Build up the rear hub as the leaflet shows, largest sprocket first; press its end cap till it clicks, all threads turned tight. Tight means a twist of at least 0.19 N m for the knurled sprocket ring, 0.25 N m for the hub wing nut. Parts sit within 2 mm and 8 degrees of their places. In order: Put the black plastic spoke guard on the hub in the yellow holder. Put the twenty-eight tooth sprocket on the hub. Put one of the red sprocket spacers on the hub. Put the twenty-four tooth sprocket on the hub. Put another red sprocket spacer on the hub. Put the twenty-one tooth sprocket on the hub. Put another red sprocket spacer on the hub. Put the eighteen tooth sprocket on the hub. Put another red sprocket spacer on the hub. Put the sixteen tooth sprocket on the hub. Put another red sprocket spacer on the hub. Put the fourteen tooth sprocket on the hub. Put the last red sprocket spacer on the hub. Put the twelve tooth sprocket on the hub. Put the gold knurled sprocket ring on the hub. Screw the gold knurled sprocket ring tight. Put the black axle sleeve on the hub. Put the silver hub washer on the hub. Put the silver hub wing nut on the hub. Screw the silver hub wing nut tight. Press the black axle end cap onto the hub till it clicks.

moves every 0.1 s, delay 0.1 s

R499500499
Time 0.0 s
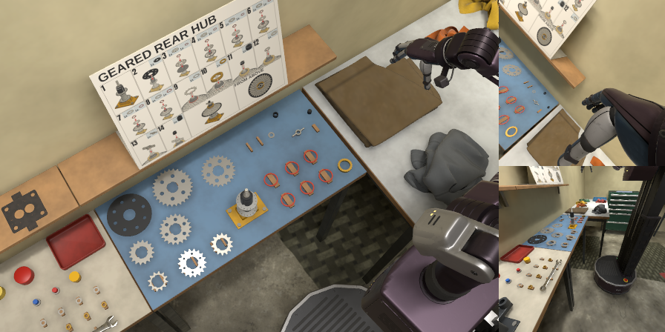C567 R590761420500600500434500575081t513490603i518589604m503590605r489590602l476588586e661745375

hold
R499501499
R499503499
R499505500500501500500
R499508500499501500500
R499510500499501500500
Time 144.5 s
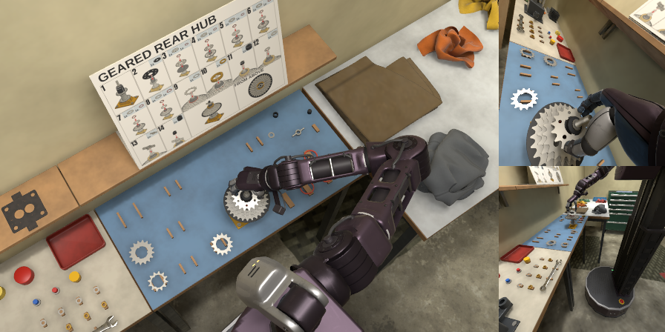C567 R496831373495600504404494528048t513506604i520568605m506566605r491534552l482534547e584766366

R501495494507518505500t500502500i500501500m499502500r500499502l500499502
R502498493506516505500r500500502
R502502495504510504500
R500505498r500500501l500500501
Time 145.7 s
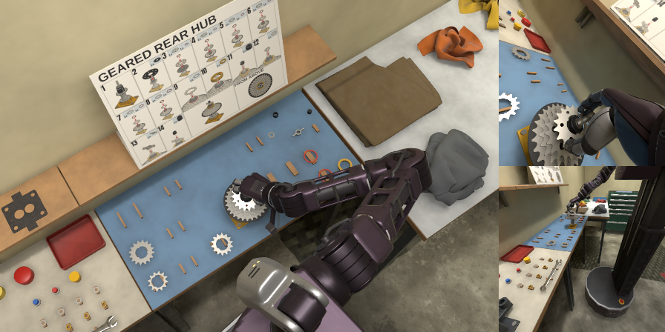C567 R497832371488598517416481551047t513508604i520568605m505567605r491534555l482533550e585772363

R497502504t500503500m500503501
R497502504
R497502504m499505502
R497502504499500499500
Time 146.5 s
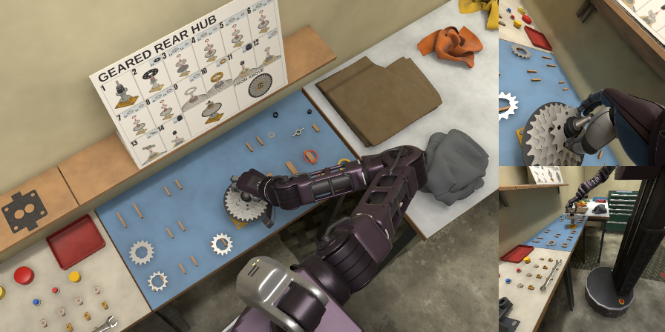C567 R496833373493599511416488553047t512511604i520569605m505571606r491534555l482533550e583772364

R500502498494496497500
R500501499497492499500m500499500
R499500500499490500500
R499500500500491500500
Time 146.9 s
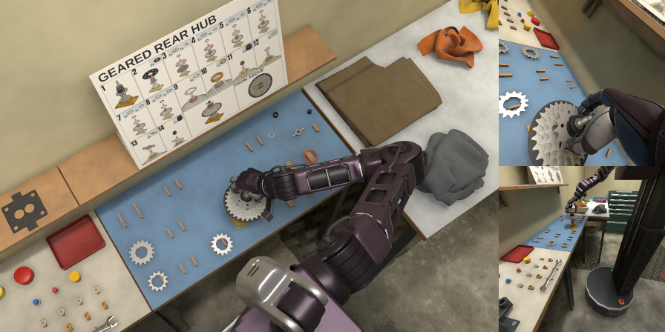C567 R496834373497600501412497548046t512510604i520569605m505569605r491534555l482533550e582770366

R499500499500500500500
R500500499500510500500
R500500498500517500500
R499499499501518500500
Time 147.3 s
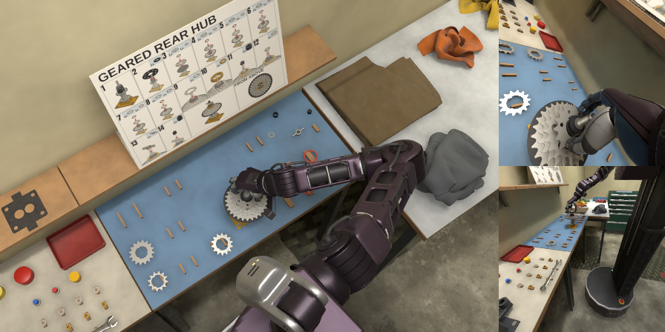C567 R496834373497600501412497548046t512510604i520569605m505569605r491534555l482533550e582770366

R499497499501512500500
R499496499
R499497499
hold
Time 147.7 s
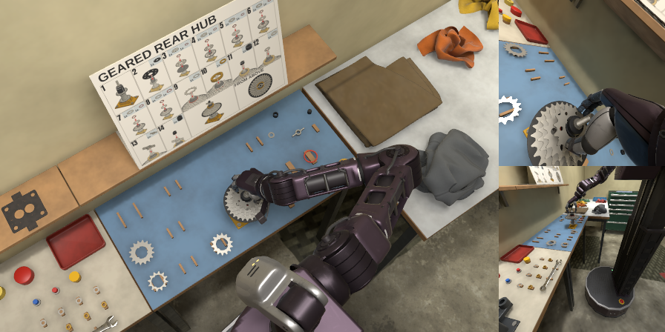C567 R496833373497600502422497562046t512510604i520569605m505569605r491534555l482533550e581773365

hold
hold
hold
R500497499499500498500t500502500i500499500
R500495498498500497500t500501500m500499500
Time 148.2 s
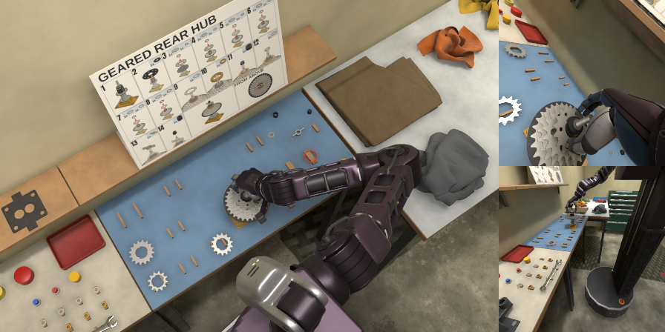C567 R496833373498600502422497562046t512510604i520569605m505569605r491534555l482533550e581773365

hold
R499501499
R499503500
R500504499
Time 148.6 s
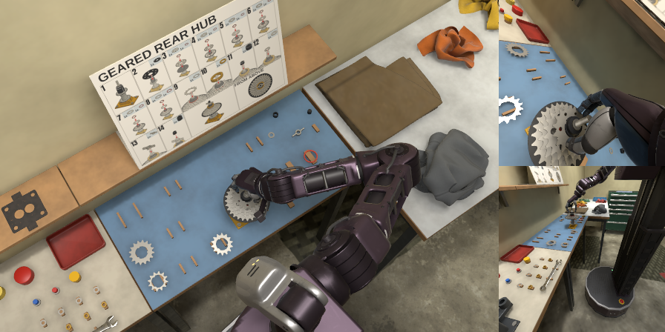C567 R496832372500600500422500562044t512511604i520568605m505568605r491534555l482533550e580773366

R500504499
R499504499500499500500
R498503500500496500500
R498501500500495500500
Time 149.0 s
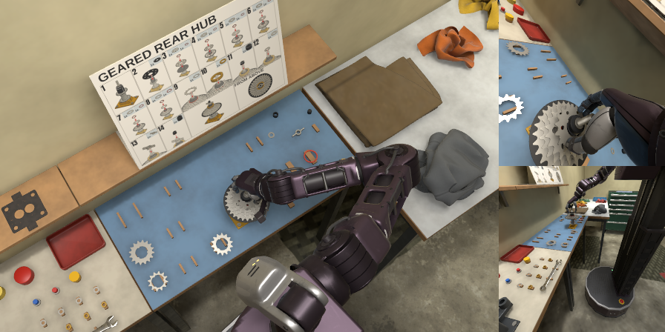C567 R496834372500600500421500561044t512511604i520568605m505568605r491534555l482533550e580773365

R499500500500500500500
R500499500500507500500
R500499500500511500500
R500500500500511500500
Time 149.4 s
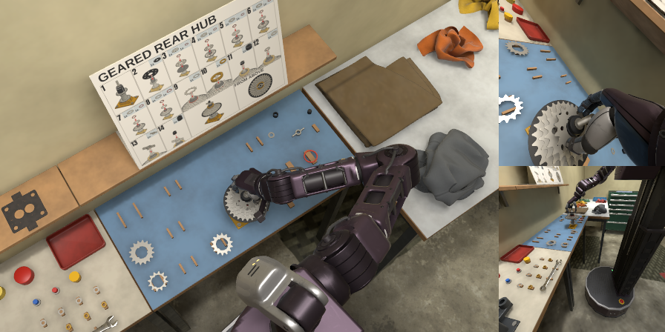C567 R496834373500600500423500564044t512511604i520568605m505568605r491534555l482533550e580774365

R499500500500503500500
R498500500500495500500
R499500499500494500500
hold
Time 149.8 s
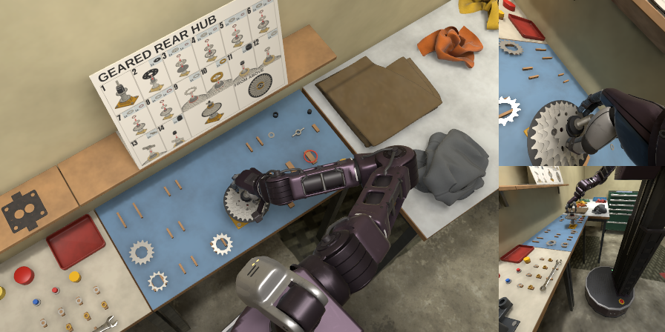C567 R496834373500600500424500565044t512511604i520568605m505568605r491534555l482533550e579775365

R500498498
R500496499
hold
hold
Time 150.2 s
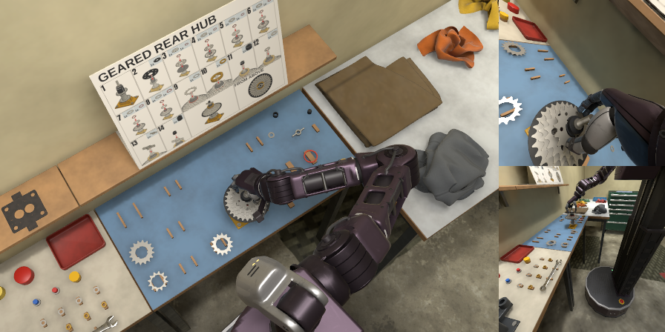C567 R496833373500600500423500564044t512511604i520568605m505568605r491534555l482533550e580774365

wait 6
R499497499
R499495499
hold
R500500499
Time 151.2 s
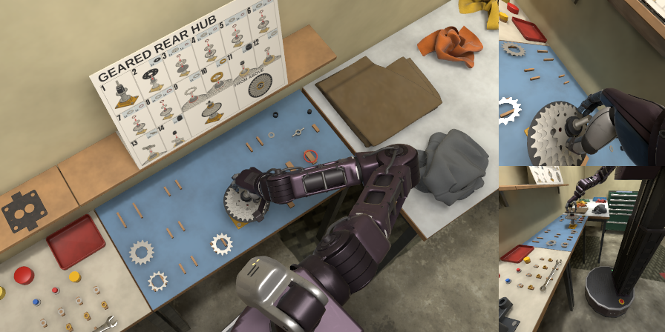C567 R496832373500600500423500564044t512511604i520568605m505568605r491534555l482533550e580773365

R500503499
R499506499
R499507499
R499506499500499499500
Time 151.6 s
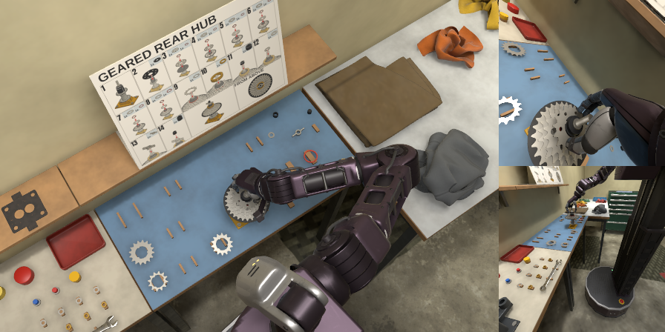C567 R496833373500600500423500564044t512511604i520568605m505568605r491534555l482533550e580774365

R499504499500497499500
R498501499501496500500
R499500499501501500500
R501500499500508500500e498501501
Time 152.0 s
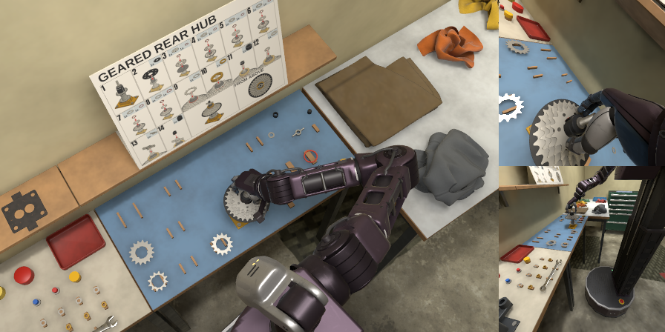C567 R496835373500600500421500562044t512511604i520568605m505568605r491534555l482533550e580774365

R500500500500511500500
R499499501500510500500
R498500500500503500500
R499500499500495500500
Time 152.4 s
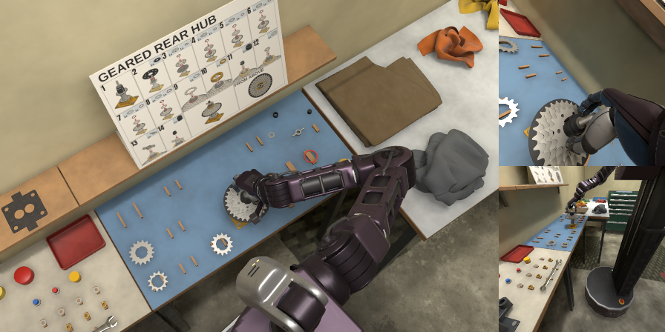C567 R496835373500600500430500571044t512511604i520568605m505568605r491534555l482533550e578776365

R499500499500494500500
R500499499500497500500
R500498499
R500496499
